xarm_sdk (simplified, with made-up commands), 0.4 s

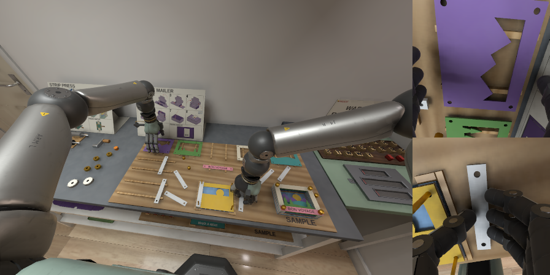R 407 -112 31, 1 -1 -100, -13 -99 1, 10, tips 0 -14 145, 23 13 146, 0 13 146, -23 12 147. L 657 345 52, -2 -1 -100, 100 0 -2, 122, tips 0 71 145, 23 -69 147, 0 -69 147, -23 -69 147. Base. Camera 138 10 604, 72 8 -69, 11 -99 0
right.set_servo_cartesian([406.9, -111.9, 30.6, 179.5, -0.9, -7.7])
right.set_gripper_position(65)
right.move_thumb(0.0, -14.4, 145.0)
right.move_index(23.0, 12.7, 146.5)
right.move_middle(0.0, 12.9, 146.5)
right.move_ring(-23.0, 12.5, 146.7)
left.set_servo_cartesian([656.9, 345.1, 51.7, -178.8, 0.8, 89.8])
left.set_gripper_position(823)
left.move_thumb(0.0, 70.6, 144.9)
left.move_index(23.0, -69.3, 146.9)
left.move_middle(0.0, -69.3, 146.7)
left.move_ring(-23.0, -69.3, 147.1)
base.move(0.0, 0.0, 0.0)

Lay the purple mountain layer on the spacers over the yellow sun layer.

right.set_servo_cartesian([406.9, -111.5, 30.0, 179.5, -0.9, -7.7])
right.set_gripper_position(0)
right.move_thumb(0.0, -8.0, 145.0)
right.move_index(23.0, 6.6, 146.6)
right.move_middle(0.0, 6.7, 146.5)
right.move_ring(-23.0, 5.1, 146.8)
left.set_servo_cartesian([656.8, 345.1, 51.7, -178.8, 0.8, 89.8])
left.set_gripper_position(826)
left.move_thumb(0.0, 71.1, 145.0)
left.move_index(23.0, -69.2, 147.0)
left.move_middle(0.0, -69.2, 146.8)
left.move_ring(-23.0, -69.2, 147.2)
base.move(0.1, 0.0, 0.0)
